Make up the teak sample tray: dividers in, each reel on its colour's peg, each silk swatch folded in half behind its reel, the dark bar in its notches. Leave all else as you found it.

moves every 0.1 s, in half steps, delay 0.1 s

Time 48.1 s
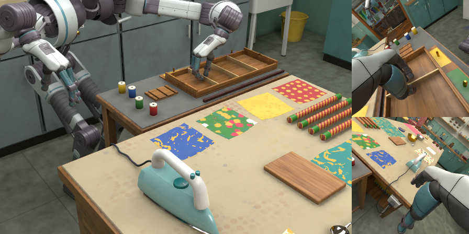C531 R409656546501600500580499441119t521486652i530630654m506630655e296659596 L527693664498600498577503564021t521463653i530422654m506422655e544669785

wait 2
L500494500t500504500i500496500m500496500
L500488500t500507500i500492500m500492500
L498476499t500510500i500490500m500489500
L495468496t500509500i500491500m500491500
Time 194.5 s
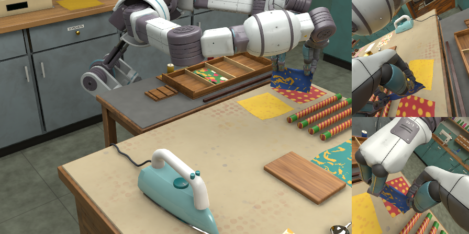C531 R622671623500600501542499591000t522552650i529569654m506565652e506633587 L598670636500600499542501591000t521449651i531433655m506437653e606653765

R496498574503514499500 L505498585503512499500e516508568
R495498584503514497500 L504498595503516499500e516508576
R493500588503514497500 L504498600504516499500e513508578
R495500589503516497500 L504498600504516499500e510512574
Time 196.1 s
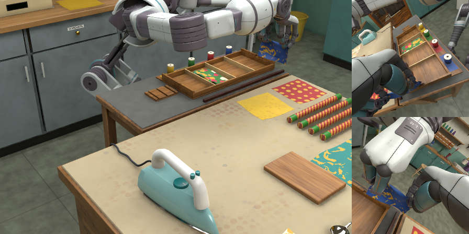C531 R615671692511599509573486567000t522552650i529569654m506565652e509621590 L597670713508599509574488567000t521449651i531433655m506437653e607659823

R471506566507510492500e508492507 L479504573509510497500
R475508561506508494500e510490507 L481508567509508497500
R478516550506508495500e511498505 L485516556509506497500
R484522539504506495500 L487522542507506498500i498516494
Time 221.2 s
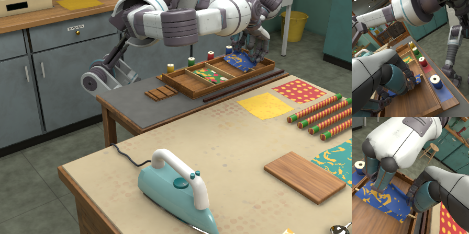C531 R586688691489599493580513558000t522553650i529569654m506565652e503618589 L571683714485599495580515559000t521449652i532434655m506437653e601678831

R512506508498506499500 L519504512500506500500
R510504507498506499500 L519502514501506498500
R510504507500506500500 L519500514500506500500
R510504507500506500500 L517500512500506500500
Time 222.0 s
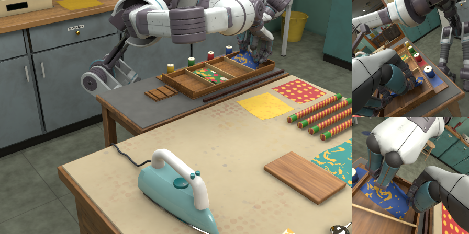C531 R590690695490599494585512552000t522553650i529569654m506565652e508617591 L578684719485599497584515553000t521449652i532434655m506437653e601679833

L503500503500502500500
hold
hold
hold
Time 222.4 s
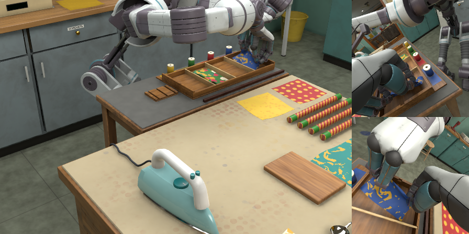C531 R590691695489599494585512551000t522553650i529569654m506565652e509617592 L579685720485599497584515552000t521449652i532434655m506437653e601679833

hold
R500500500
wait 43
L498498499
R501500498500498500500 L497498497500498500500
R501500498500496500500 L495500496500496500500
R499500496500494500500 L494500494500494500500
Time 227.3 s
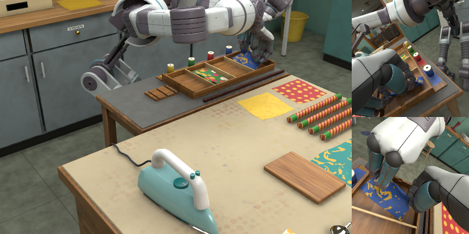C531 R590690695489599494584512552000t522553650i529569654m506565652e509617591 L578684719485599497584515553000t521449652i532434655m506437653e601679832

R499500496500494500500 L490500491500492500500
R499500496500492500500 L488500490500492500500
R501502498500492500500 L488500490500492500500e500494506
R501502498500492500500 L488498490498492499500
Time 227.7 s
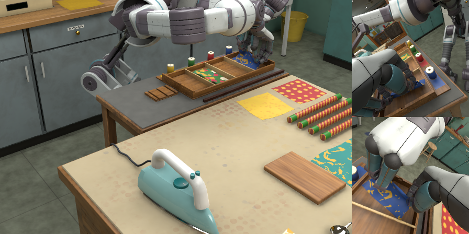C531 R590691694490599493581512557000t522553650i529569654m506565652e508617591 L576685717485599496581514557000t521449652i532434655m506437653e601679833

R501500498500492500500 L488498490498492499500
R499500496500492500500 L489500488500490500500
R499500496500490500500 L491500489500490500500
R501500496500490500500 L491498489499492502500
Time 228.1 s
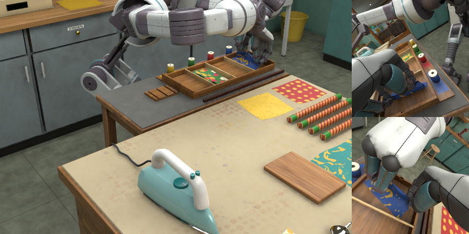C531 R590691693490599492578512562000t522553650i529569654m506565652e507618590 L574684715485599495577514562000t521449652i532434655m506437653e601678833

R501500498500492500500 L490500491499494502500
R501500498500494500500 L492500493500494500500
R501500498500496500500 L494500494498494499500
hold
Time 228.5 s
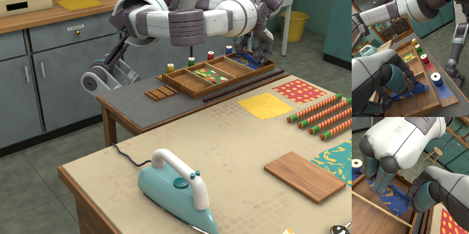C531 R590690693491599492575512565000t522553650i529569654m506565652e507618590 L572684713485599494574515566000t521449652i532434655m506437653e601678833

L498500499500498500500
hold
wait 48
R496496499 L498498499
R495492496e493504496 L496494499
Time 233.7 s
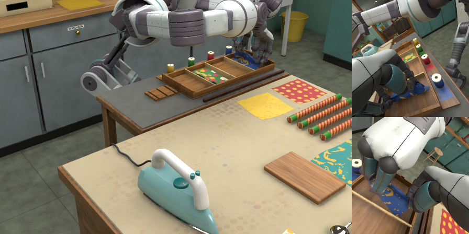C531 R590690693491599492575512565000t522553650i529569654m506565652e507618590 L572684713485599494573515566000t521449652i532434655m506437653e601678833

R492484493e490502497 L491486495500502500500
R488478490500502500500e482498492 L487480494
R483468488 L486474491500504500500
R481466486500504500500 L486472491500504500500
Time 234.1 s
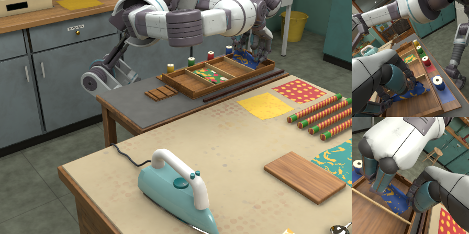C531 R588687691491599492575512565000t522553650i529569654m506565652e503618589 L570681712485599494574515566000t521449652i532434655m506437653e602676830

R481464486 L482472490500504500500
R479466485499504502500 L482474490
R476468484 L479478487
R474472481 L476480484
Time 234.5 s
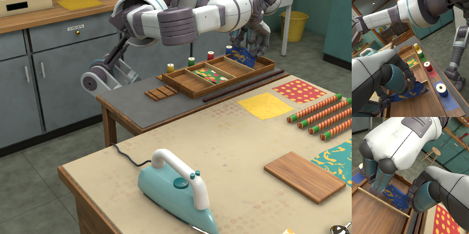C531 R584679688491599492577512563000t522553650i529569654m506565652e497616587 L567675710485599495576515564000t521449652i532434655m506437653e604674826

R475476480 L472486481e508486475
R474480477 L471490478e507488477
R472488476500498500500 L470494476e508492475
R471494478 L470498476
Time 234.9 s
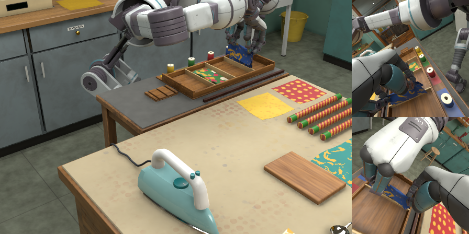C531 R578675684491599492577512563000t522553650i529569654m506565652e489616584 L561673706485599495576515564000t521449652i532434655m506437653e606672821

R475502480500498500500 L471504478500498500500
R478508483499496502500 L474508481500496500500
R485516489 L483512488
R493520496e495516494 L492514493
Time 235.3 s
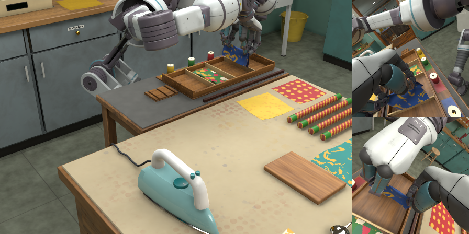C531 R573676680491599492575512565000t522553650i529569654m506565652e483619582 L555674701486599495575514565000t521449652i532434655m506437653e606672817

R504524501 L502516501497500501500
R509524505500502500500 L510518507497502501500
R515522511500504500500 L519518514
R519516514500504500500 L524516518500504500500
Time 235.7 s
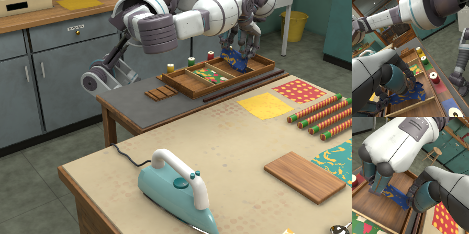C531 R574680681490599492576513564000t522553650i529569654m506565652e486621583 L556677702485599494575515564000t521449652i532434655m506437653e605675819

R522514517500504500500 L527514521
R522514517501504498500 L527512521500504500500
R522514517501504498500 L527512521500504500500
R520514517500504500500 L525512520
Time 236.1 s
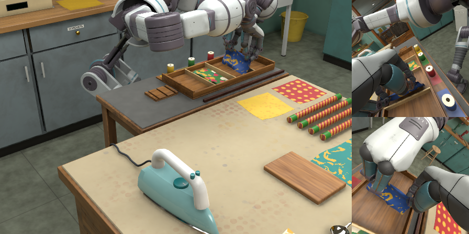C531 R578683684490599492577512562000t522553650i529569654m506565652e492619584 L561680706485599494577516562000t521449652i532434655m506437653e604677824

R521512515 L522510517503502499500e496498520
R519512514 L520508517e497496518
R517510512 L519508514500502500500e497496518
R517512514 L517508514e495504515
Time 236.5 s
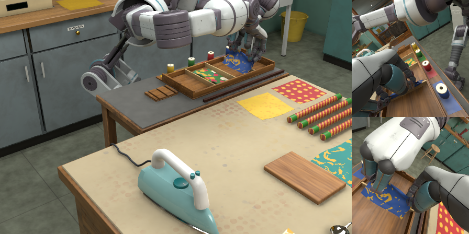C531 R582686687490599492578513561000t522553650i529569654m506565652e497618586 L566682710485599495577515562000t521449652i532434655m506437653e603677828

R517510514 L517506512
R517510514 L517506512
R515510511 L515508511
R513510511e519504506 L513506511
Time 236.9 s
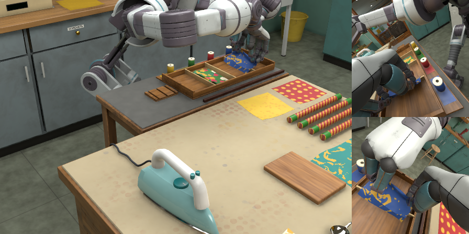C531 R586688690490599492578513561000t522553650i529569654m506565652e502618588 L569683712485599495578515561000t521449652i532434655m506437653e602678830

R508506507e512510502 L510504507
R505504504e508504502 L505502504
hold
hold
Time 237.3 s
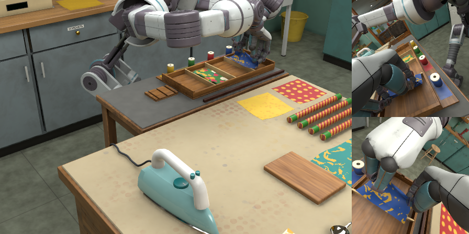C531 R587689691490599492578513561000t522553650i529569654m506565652e504619589 L571684713485599495578515561000t521449652i532434655m506437653e601679832

hold
hold
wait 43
R502500501
R503502503 L502500501500498500500
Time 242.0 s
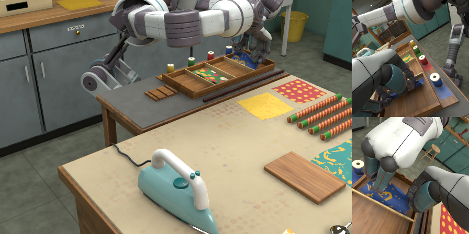C531 R587689691490599492578513561000t522553650i529569654m506565652e504619589 L571684713485599495578515561000t521449652i532434655m506437653e601678831

R507504504500496500500 L502500501500496500500
R508504507500494500500 L502500501500494500500
R508504507500494500500 L502500501500494500500
R508504507500494500500 L502500501500492500500
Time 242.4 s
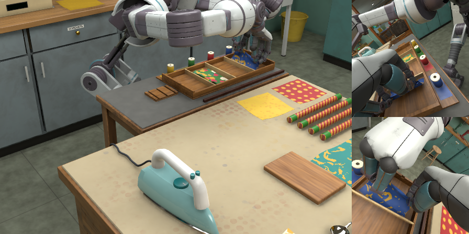C531 R589690692490599492576513563000t522553650i529569654m506565652e506619590 L571684713485599494576515564000t521449652i532434655m506437653e601678833

R505502504500494500500 L499500497500492500500
R501500503501494498500 L495498496500494500500
R498498499501494498500 L490498493500496500500
R495496496500494500500 L488498492500496500500
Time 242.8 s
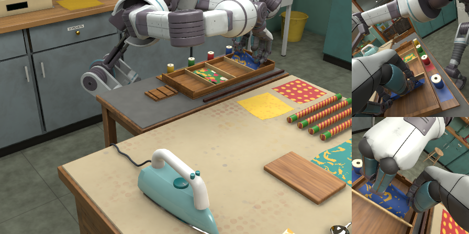C531 R589690693491599492574512567000t522553650i529569654m506565652e507619590 L571684713485599494573515567000t521449652i532434655m506437653e601678833

R494494494500494500500 L486500491500494500500
R491494495500496500500 L486500491
R491494495500496500500 L488500492500496500500
R493496496 L490500493500496500500
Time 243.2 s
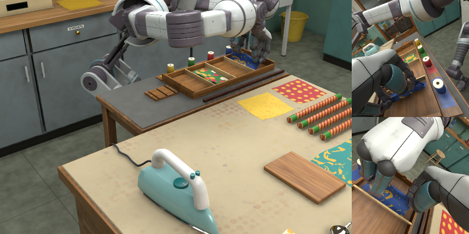C531 R588689692492599491571512569000t522553650i529569654m506565652e505619589 L568684711485599494570515569000t521449652i532434655m506437653e601678832

R497498497499498502500 L492500493
R499498497
R501498498500498500500
R500500500 L500500500
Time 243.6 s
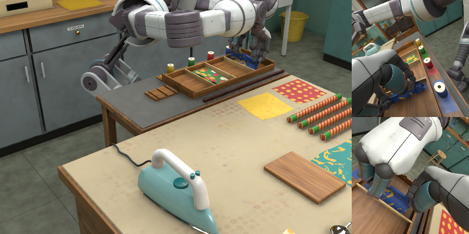C531 R587688691491599491570513570000t522553650i529569654m506565652e504619589 L567684710486599493570515570000t521449652i532434655m506437653e601678832

hold
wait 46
L500502500500498500500
R502502501 L502504501
R505504504500498500500 L502506501500498500500
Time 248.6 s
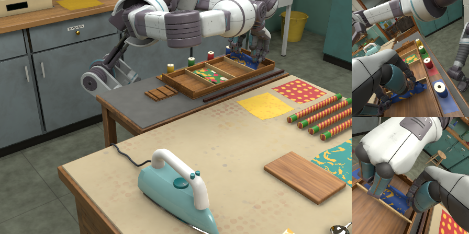C531 R587689691491599491570512570000t522553650i529569654m506565652e504619589 L567684710486599493569515571000t521449652i532434655m506437653e601678832

R507506504 L504508501500498500500
R508508507500498500500 L505512504
R508508507500498500500 L507514504500498500500
R507506504 L507512504
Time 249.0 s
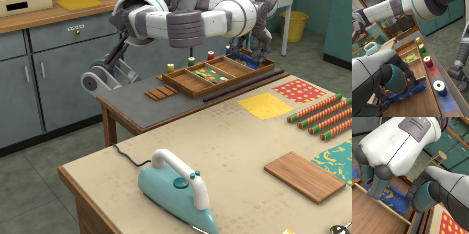C531 R589690693491599491569512571000t522553650i529569654m506565652e507619590 L568686710486599493569515571000t521449652i532434655m506437653e600679833

R507504504 L508510507
R507504504500502500500 L508510507500502500500e496500511
R507506504500504500500e508506502 L510512509500504500500e497500510
R506506502500504500500 L510510507
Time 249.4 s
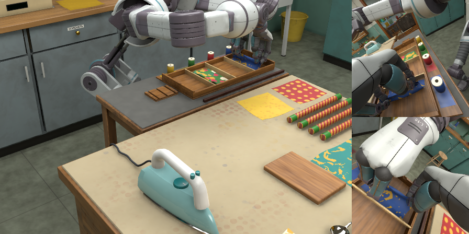C531 R590691694491599491569513571000t522553650i529569654m506565652e508620591 L569688712486599493569515571000t521449652i532434655m506437653e600680835

R506506502500504500500 L508510507500504500500
R505504504500504500500 L508508507
R505504504500504500500 L508510509500504500500
R505504504 L510508509500504500500
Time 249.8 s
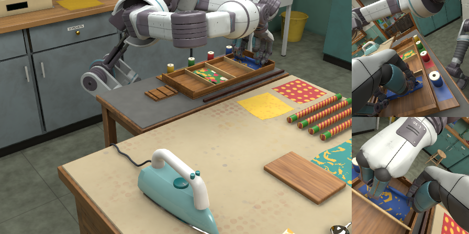C531 R591692694491599491571513569000t522553650i529569654m506565652e510620591 L571691713485599493570515569000t521449652i532434655m506437653e599681836

R506506502501504498500 L510508507500504500500
R506506502 L509506505
R503504503500504500500 L507504504500502500500
L505502506
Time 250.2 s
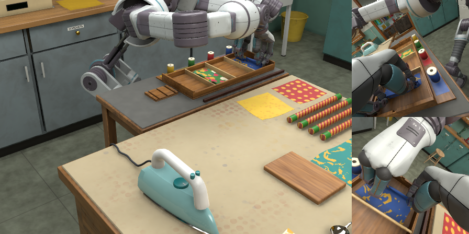C531 R592693695491599492573512567000t522553650i529569654m506565652e511620591 L573692715485599494572515568000t521449652i532434655m506437653e598682837

R501500503 L503502505500502500500
L501502503
hold
hold
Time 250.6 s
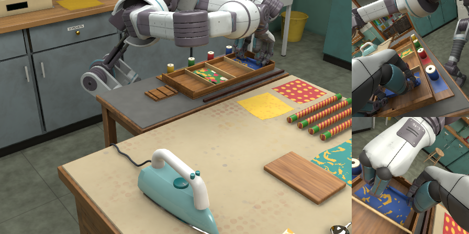C531 R592693695491599492574512567000t522552650i529569654m506565652e511620592 L574692715485599494573515567000t521449652i532434655m506437653e598682838

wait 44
R501500498 L499500497
R499498497 L497498497
R495494496 L495494496
R491492495 L492490493
R490488493500498500500 L488488492
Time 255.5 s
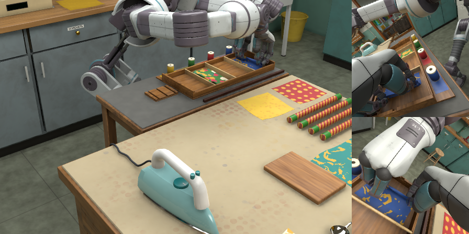C531 R592692695491599492574512567000t522553650i529569654m506565652e510619591 L573692715485599494573515567000t521449652i532434655m506437653e599682836

R488488490 L487488489500498500500
R488486490 L487488489
R488488490 L487488489500498500500
R488488490500498500500 L487490489
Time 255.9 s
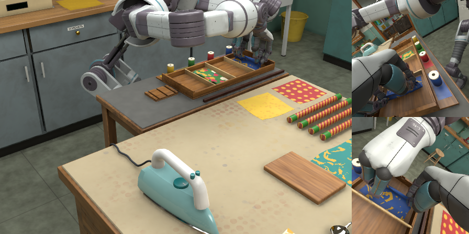C531 R590690693491599492573512567000t522553650i529569654m506565652e506619590 L570689713485599494572515568000t521449652i532434655m506437653e600681834

R487490489 L485492487500498500500
R487490489499498502500 L485492487
R487492489499498502500 L485492489500498500500
R490492493 L487496489e504492493
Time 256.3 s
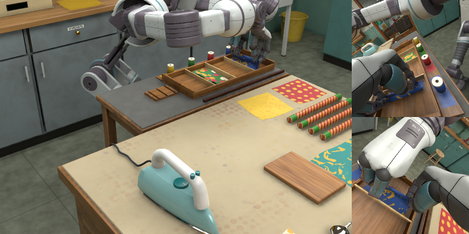C531 R587688691491599492572513568000t522553650i529569654m506565652e503619588 L567687710485599494571515568000t521449652i532434655m506437653e601680832

R490494493500498500500e486508491 L487498489500498500500
R493498496500498500500 L490500493
R495504496500498500500 L494506494498498499500
R500508500 L499510497
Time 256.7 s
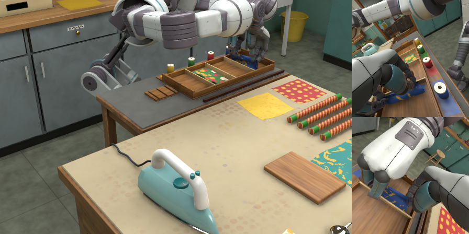C531 R585687689491599491571512569000t522553650i529569654m506565652e501620587 L565687708486599494571515569000t521449652i532434655m506437653e601679831

R501510503500498500500 L502512501500496500500
R505510506 L501510503
R507510504500498500500 L503510503
R507510504500498500500 L505508504500498500500
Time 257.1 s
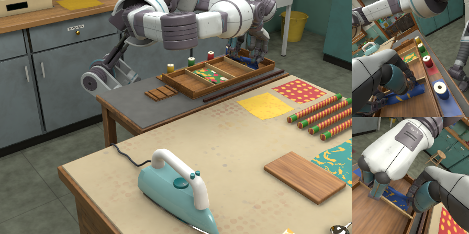C531 R585689690491599491570512570000t522553650i529569654m506565652e502620588 L565689708486599493569515571000t521449652i532434655m506437653e601680832

R507510504500498500500 L507508504
R508508507 L506506506
R508508507 L506506506
R508508507 L508504507
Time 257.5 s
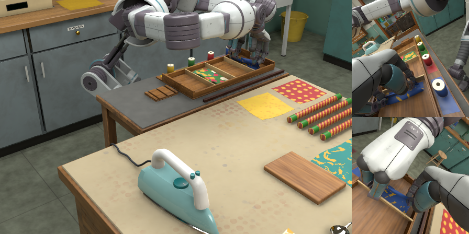C531 R587691691491599491570512571000t522553650i529569654m506565652e504620589 L566691709486599493569515571000t521449652i532434655m506437653e600681833

R508508507 L508504507
R506508506 L508504507500502500500
R507506504500502500500 L508504507
R505504504 L507502504
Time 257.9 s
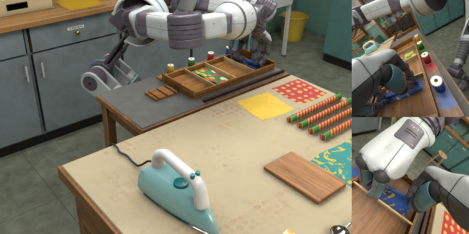C531 R589692692491599491570512571000t522553650i529569654m506565652e507620589 L568692711486599493569515571000t521449652i532434655m506437653e599682835

L503502503
R500502500
L500500500
hold
